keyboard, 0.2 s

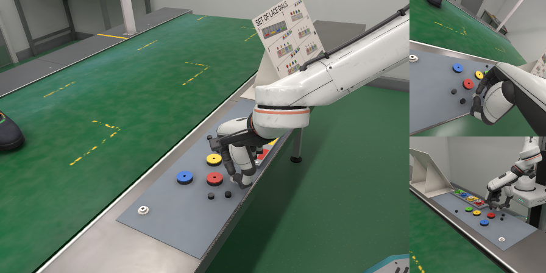R 40 528 629, -1 100 3, -34 -3 94, 0, tips 25 50 155, 26 79 157, 9 62 99, -14 58 88, -31 57 80. Camera 551, -3 55 84, 100 6 0

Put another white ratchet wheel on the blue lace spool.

> d11 r19 w23 q4
